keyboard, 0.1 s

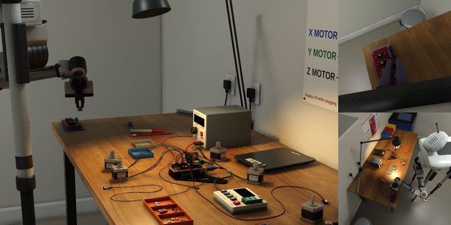R -366 451 2229, -9 77 63, 99 -1 15, 8. Base. Camera 548, 0 21 98, 100 0 0

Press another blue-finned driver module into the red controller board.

> a9 f8 s2 q3 x8
